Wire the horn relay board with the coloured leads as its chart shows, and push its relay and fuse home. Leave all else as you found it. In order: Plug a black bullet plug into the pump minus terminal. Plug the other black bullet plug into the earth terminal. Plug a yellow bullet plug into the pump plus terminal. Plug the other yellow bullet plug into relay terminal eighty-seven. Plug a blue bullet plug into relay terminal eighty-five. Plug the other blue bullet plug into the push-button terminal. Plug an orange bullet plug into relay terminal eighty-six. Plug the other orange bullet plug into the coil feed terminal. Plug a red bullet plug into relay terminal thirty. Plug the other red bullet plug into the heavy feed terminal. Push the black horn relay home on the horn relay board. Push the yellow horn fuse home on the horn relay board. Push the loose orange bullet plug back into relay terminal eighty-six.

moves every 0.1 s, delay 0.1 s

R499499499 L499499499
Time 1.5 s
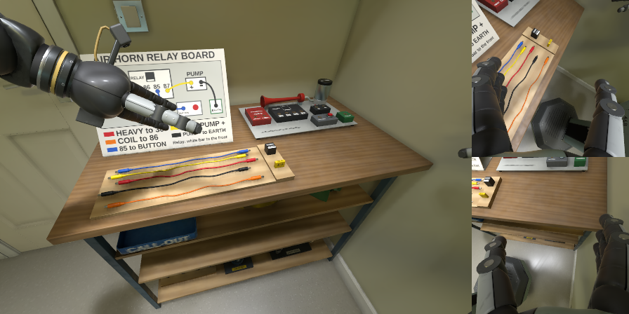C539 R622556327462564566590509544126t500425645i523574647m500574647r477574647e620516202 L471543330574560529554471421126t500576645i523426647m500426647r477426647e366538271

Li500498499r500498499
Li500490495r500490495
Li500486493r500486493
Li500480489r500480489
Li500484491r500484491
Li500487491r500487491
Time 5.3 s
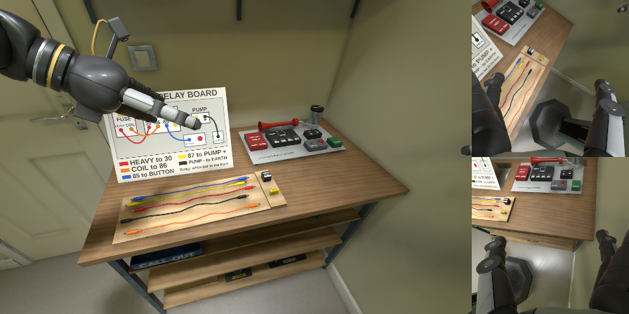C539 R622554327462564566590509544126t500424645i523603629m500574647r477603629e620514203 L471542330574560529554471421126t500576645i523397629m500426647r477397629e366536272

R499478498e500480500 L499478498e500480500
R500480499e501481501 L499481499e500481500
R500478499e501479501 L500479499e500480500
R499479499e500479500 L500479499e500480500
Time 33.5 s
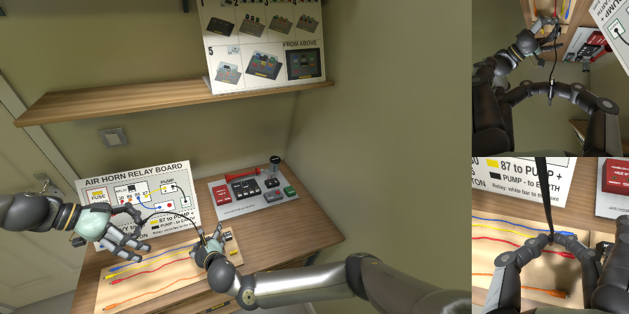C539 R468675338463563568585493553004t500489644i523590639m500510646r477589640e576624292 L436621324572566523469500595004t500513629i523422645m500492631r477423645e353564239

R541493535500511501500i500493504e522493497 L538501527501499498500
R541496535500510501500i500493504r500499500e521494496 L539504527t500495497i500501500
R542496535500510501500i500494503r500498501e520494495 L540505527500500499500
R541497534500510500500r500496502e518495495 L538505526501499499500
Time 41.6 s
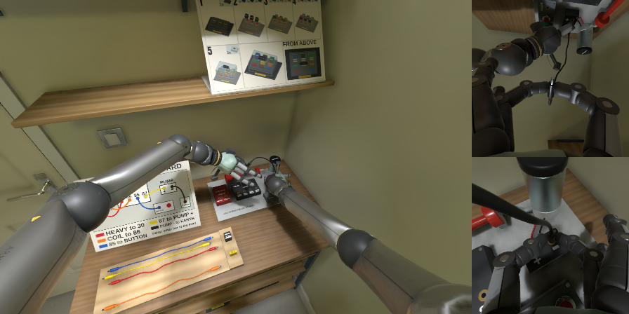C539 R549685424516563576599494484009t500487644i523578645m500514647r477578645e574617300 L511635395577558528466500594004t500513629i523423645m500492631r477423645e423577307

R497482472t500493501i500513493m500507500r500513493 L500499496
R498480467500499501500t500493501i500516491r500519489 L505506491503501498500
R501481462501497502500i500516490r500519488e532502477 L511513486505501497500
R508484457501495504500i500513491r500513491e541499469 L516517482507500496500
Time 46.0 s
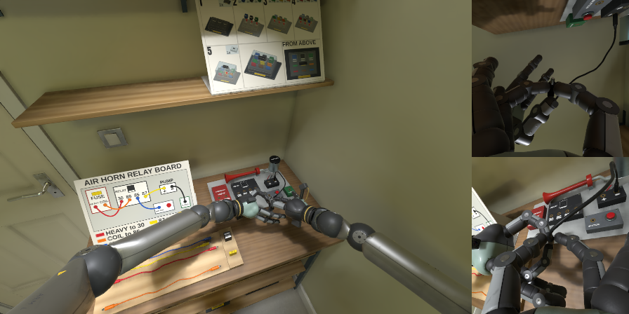C539 R537656370444542572581543539009t500487645i523603629m500513647r477603629e619611256 L534660371588529538468477592004t500513629i523423645m500492631r477423645e423609291

Rt500514493i500494505m500478489r500494505 Lt500498499m500502499
Rt500522489m500471483 Lt500501500m500499500
Ri500494505r500494505
Ri500494505m500471483r500494505 Lt500502500m500499500
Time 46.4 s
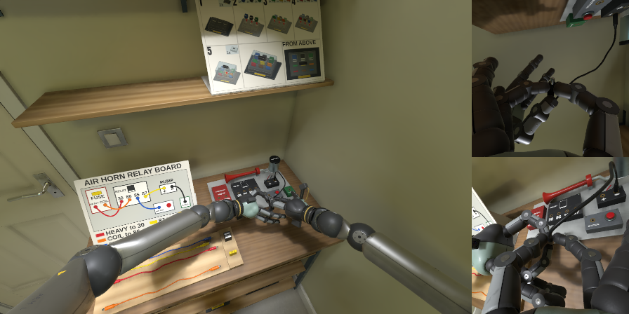C539 R537656370444542572581543539005t500488644i523598633m500511646r477598633e619611256 L534660371588529538468477592004t500513629i523423645m500491631r477423645e423609291

Ri500494505r500494505
Ri500493505r500493505 L499499499t500503500i500498499m500498499r500498499
Ri500493504 Lt500506500i500493497m500492499r500493497
Lt500507500i500487493m500489499r500484491
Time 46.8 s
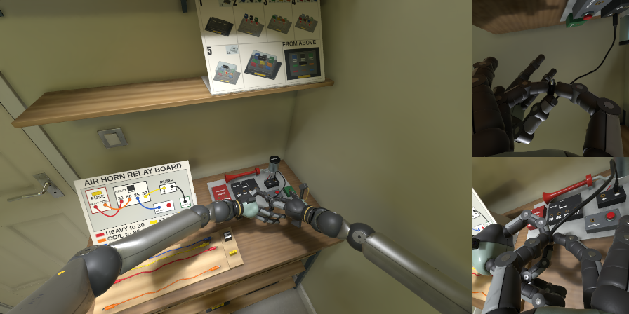C539 R537656370444542572581543539004t500489644i523592638m500511646r477592638e619611256 L534660371588529538468477592008t500515629i523422645m500490632r477423645e423609291

Ri500495503r500497502 Lt500505500i500486492m500493500r500483491
Ri500493504r500496502 Lt500501500i500487491m500497500r500485490
Li500489492r500489492
Li500492494r500492494
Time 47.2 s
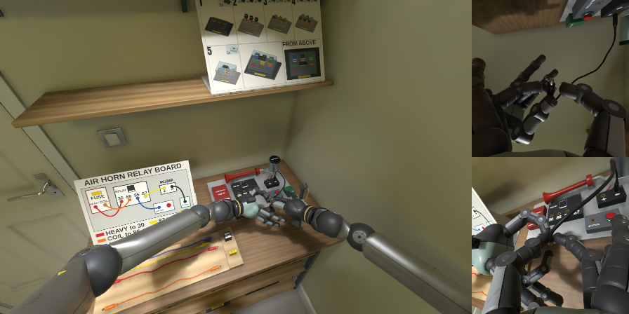C539 R537656370444542572581543539004t500489644i523585642m500511646r477587641e619611256 L534660371588529538468477592022t500521629i523408637m500481631r477406636e423609291

Rr500497502 L492496495
Rr500496502 L483493491i500496498
L475492489i500497498r500499499
L471493487499500501500i500497498
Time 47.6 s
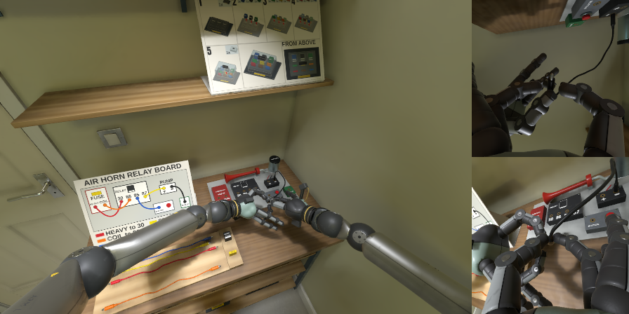C539 R537656370444542572581543539004t500489644i523581644m500511646r477583643e619611256 L531659369588530538468477592021t500520629i523400631m500481631r477399631e418609289

R503500502500502498500 L464496485498500503500
R508503506499504495500t500518491i500499500m500470482r500498501 L457499483496500506500r500498498
R514506512498507492500 L453502481495499508500
R519508517497509489500 L452504480494499508500
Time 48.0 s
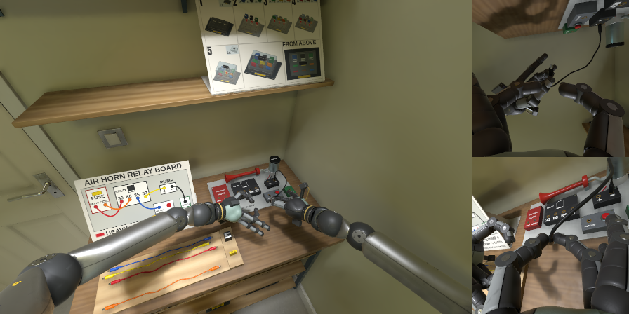C539 R539657371447544573584541536004t500489644i523580644m500511646r477581644e619611256 L516658364586535538468478592021t500520629i523397629m500481631r477399631e403606285

R522510519497511488500i500498501 L452505480494500508500
R523510520497511487500 L452503480494500509500r500497497
R523510520496511487500e483513511 L452503481494499509500
R524510521496512486500 L451504480494499508500
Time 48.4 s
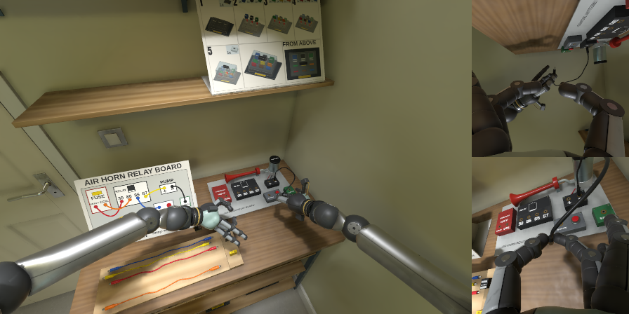C539 R549662380467555577594527522004t500489644i523578645m500511646r477579645e617613261 L495660356579549536469482593021t500520629i523397629m500481631r477399631e387600278

R523512520496512486500 L452504480494500508500
R523511520497512487500 L453504481494500508500e476479487
R521510524497510489500 L453504481494499509500
R517509528497508491500 L452504481494499509500
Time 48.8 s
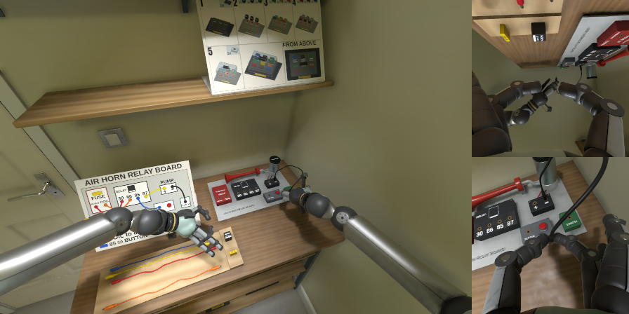C539 R560668389492564576600508504004t500489644i523578645m500511646r477579645e610618267 L473662348572562532470487594021t500520629i523397629m500481631r477399631e374591271

R512506532498506494500 L452504481494500509500
R506505533e480499529 L452504481494500508500
R502503527500501499500 L453504481494499508500
R501501521 L452504480494499509500
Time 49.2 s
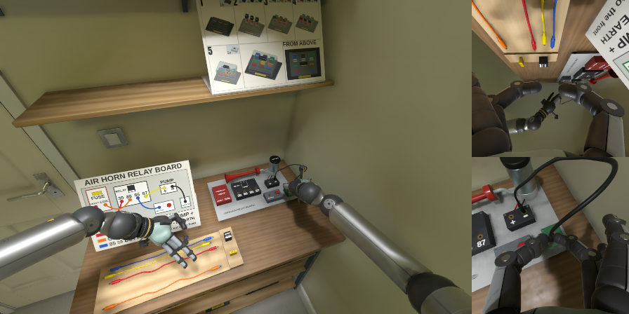C539 R566672403504567574600498496004t500489644i523578645m500511646r477579645e602619279 L452665340562573527470491595021t500520629i523397629m500481631r477399631e366583263

R501500511 L452504480494499509500
L454504481494499509500
R501499499 L453504480494499509500
L453504481494499508500
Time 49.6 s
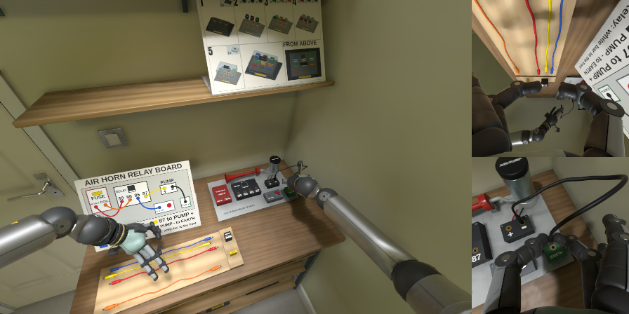C539 R566673409505567574600498495004t500489644i523578645m500511646r477579645e598619283 L430667331551583521469495595021t500520629i523397629m500481631r477399631e360577256

L453504482494499509500
L453504481494499509500
R500499499 L454504481494500509500e496490494
L452504481494499509500e496489494
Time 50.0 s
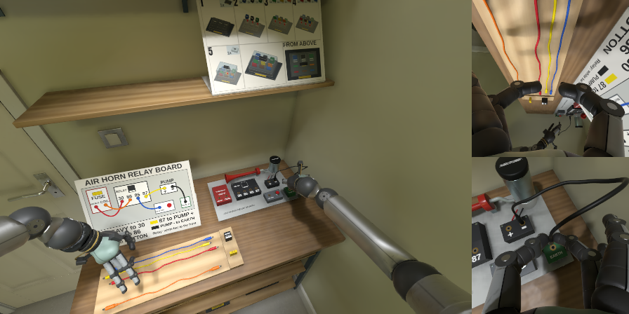C539 R566673409505567574600498495004t500489644i523578645m500511646r477579645e598619284 L409669324540591514468499595021t500520629i523397629m500481631r477399631e357572250

L454504481494499509500
L455505481494499509500
L463512485495499507500
L473520489495499506500
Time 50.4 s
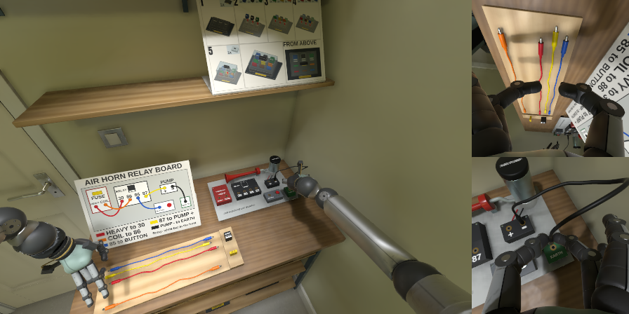C539 R566672409505567574600498495004t500489644i523578645m500511646r477579645e598619284 L388671316527596506467503594021t500520629i523397629m500481631r477399631e355568246

L488523494
L501519500499500502500
L505512500
hold
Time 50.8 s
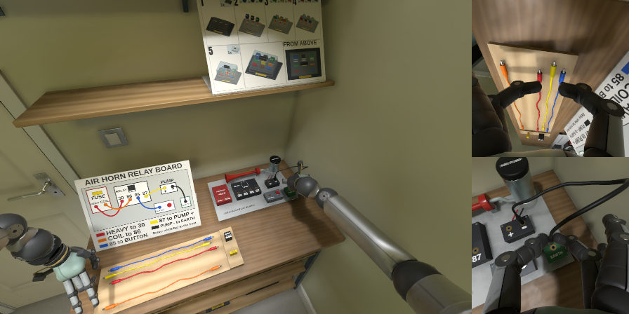C539 R566672409505567574600498495004t500489644i523578645m500511646r477579645e599619284 L381681313522598502466506594021t500520629i523397629m500481631r477399631e357571249

L502499499
hold
hold
hold
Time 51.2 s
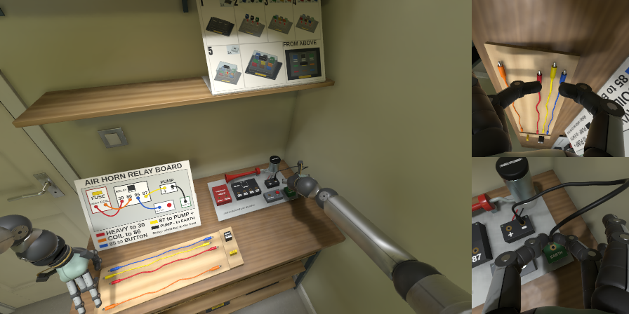C539 R566672409505567574600498495004t500489644i523578645m500511646r477579645e599619284 L381682313521598502466506594021t500520629i523397629m500481631r477399631e357572249

R501500500 L501500500
R502500500 L502500500
L502499500
hold
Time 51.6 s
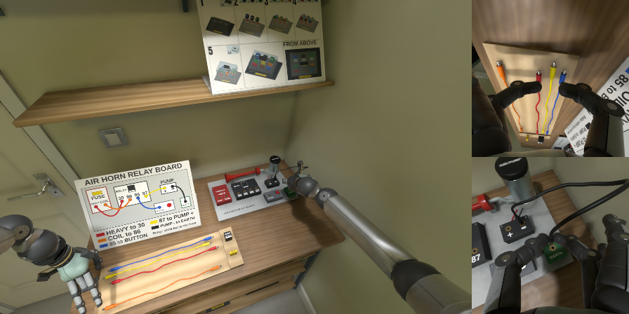C539 R566673409505567574600498495004t500489644i523578645m500511646r477579645e598619284 L382682314522598502466506594021t500520629i523397629m500481631r477399631e357572250

Rt500518492m500469481
hold
R501501499500500499500 L500501499
R501506498500500498500 L498507498501501500500
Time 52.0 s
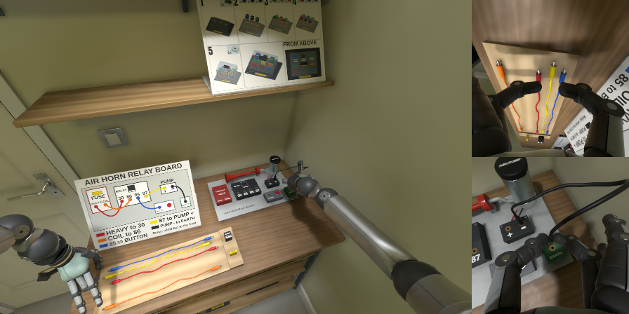C539 R566673409505567574600498495004t500489644i523578645m500511646r477579645e598619284 L382682314521598502466506594021t500520629i523397629m500481631r477399631e357572250

R501511497499500497500 L497515498
R501513498499500497500 L495520498500502500500
R501512499 L496521498
R501509499 L499518498
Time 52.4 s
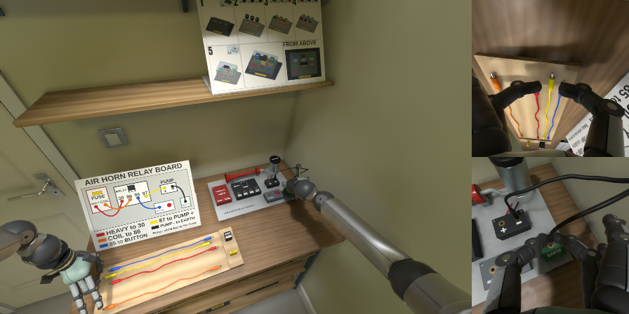C539 R567678409508567574600494495004t500489644i523578645m500511646r477579645e597619284 L380689313522598502468505595021t500520629i523397629m500481631r477399631e358575251

R500506498 L502512499
R500505498 L508506502
R501505499 L512502503
R501505499 L508501502
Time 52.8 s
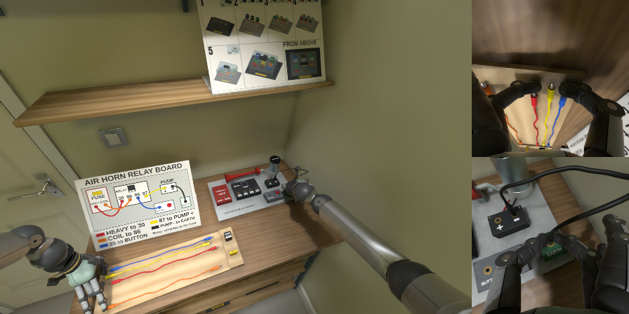C539 R567681409508567574600494495004t500489644i523578645m500511646r477579645e596620284 L382694314522598502468505595021t500520629i523397629m500481631r477399631e360578253

R501507499e498498504 L503501500
R501510498 L501501500
R501513498
R501515497 Lt500501501r500498498
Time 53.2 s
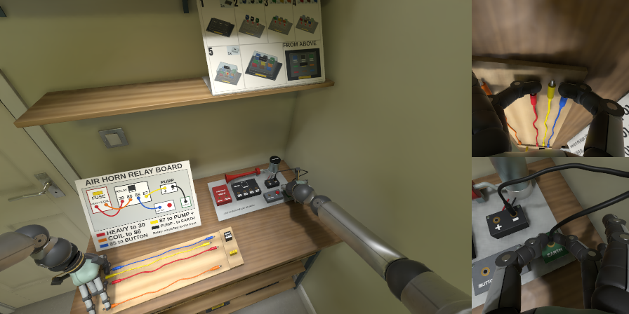C539 R567682410508566574600494495004t500489644i523578645m500511646r477579645e596620285 L383695315522598502468505595021t500519628i523397629m500481631r477399631e360579255

R502517497
hold
Lr500497497
hold
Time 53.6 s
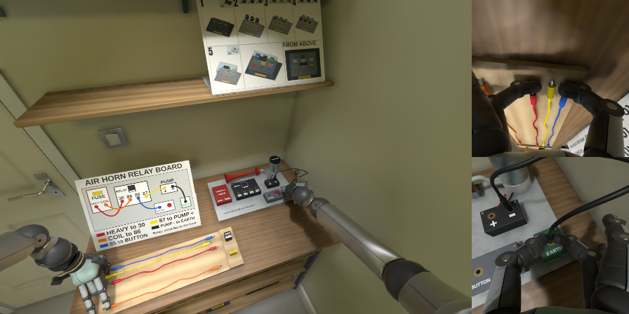C539 R567685409508567574600494495004t500488645i523578645m500510645r477579645e595620285 L383695315522598502468505595020t500519628i523397629m500481631r477399631e360579255

R500505498
R500506498 Lt500502502r500497496
R500508498 Lr500496496
R500510498
Lt500502502
Lr500498498
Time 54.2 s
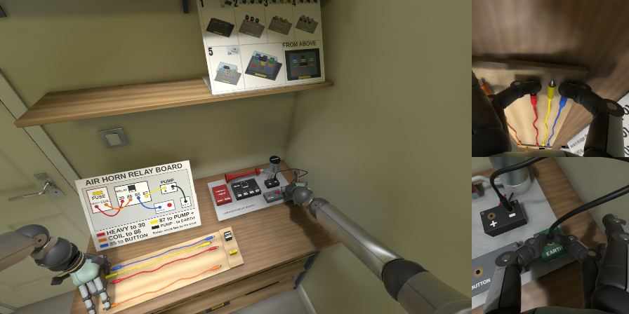C539 R567686410508566574600494495004t500488645i523578645m500510645r477579645e594620286 L383695315522598502468505595021t500520629i523397629m500481631r477399630e360579255

Rm500471483 Lt500502502
Lr500499499
R501509498
R500506499 Lt500503502
R500502499
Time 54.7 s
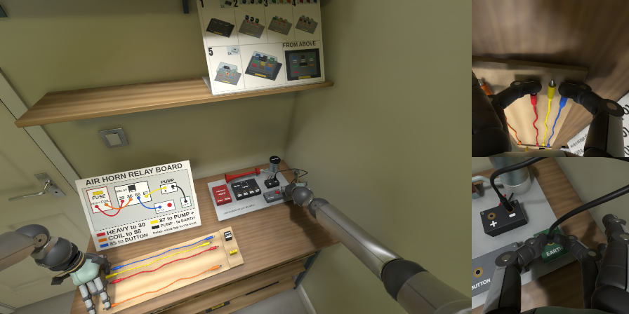C539 R567686410508566575600494495004t500488645i523578645m500510645r477579645e594620286 L383695315522598502468505595021t500520629i523397629m500481631r477399631e360579255

R500500499 Lr500498498
R500498499
R500498499 Lr500497497
hold
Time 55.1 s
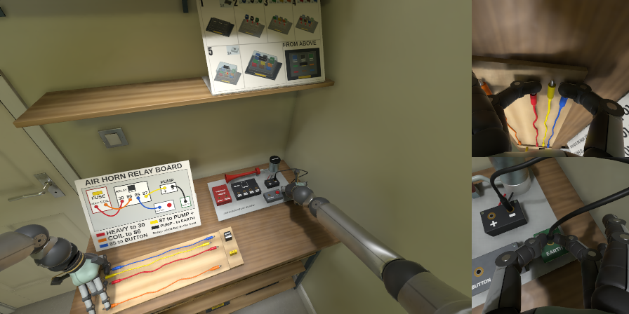C539 R567685409508567574600494495004t500488645i523578645m500510645r477579645e594620285 L383694315521598502468505595021t500520629i523397629m500481631r477399631e360579254

hold
hold
Lr500496496
R499498499
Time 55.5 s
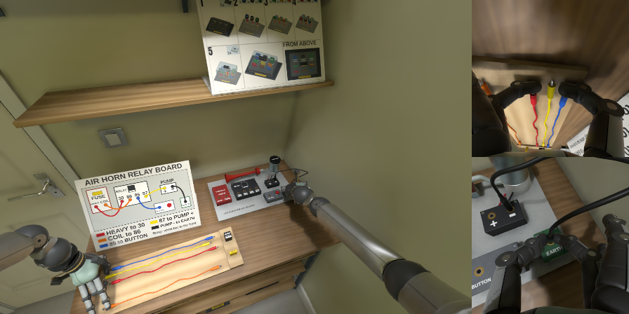C539 R567685409508567574600494495004t500488645i523578645m500510645r477579645e595620285 L383694314522598502468505595021t500520629i523397629m500481631r477399631e360579254

Lr500495495
Lt500504503r500497497
hold
Rt500519490 Lr500498498
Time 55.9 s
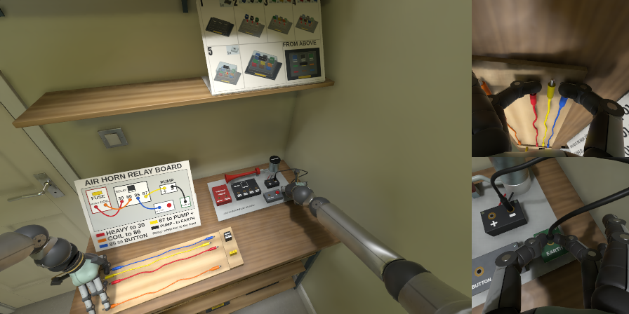C539 R567685409508567574600494495004t500488645i523578645m500510645r477579645e594620285 L383694314521598502468505595021t500520629i523397629m500481631r477399630e360579254

Rt500518491m500474485 Lt500503502m500501500r500499499
Rt500508497m500488495 Lt500497501m500504500
R499499499t500499500m500499500 Lt500496500m500505500
R498499499m500501500 Lt500496500m500505500
R499499499t500499500 L501501498t500496500m500505500
R499496493t500499500m500499499 Lm500505500
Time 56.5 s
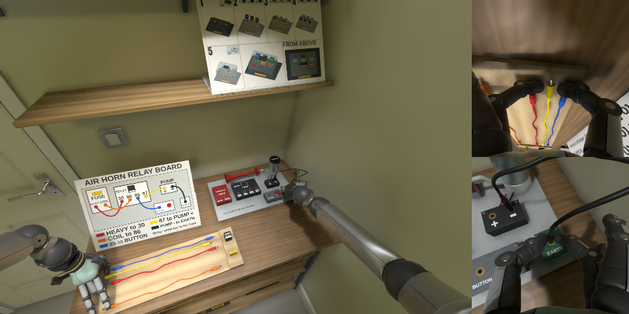C539 R566685409508567574600494495008t500487645i523578645m500512646r477579645e594620285 L383694315522598502468505595014t500517629i523397629m500485631r477399631e360579254

R499492485t500498500m500500499 Lt500497500m500505500
R500487478t500493500i500505498m500503499r500504498e515498487 Lt500497501m500505500
R500483474t500492500i500514492m500507500r500513492e519496484 Lt500501500m500501499
R495482469500499499500i500517489m500506501r500517489e519497482 Lt500500499i500501501m500503498r500499499
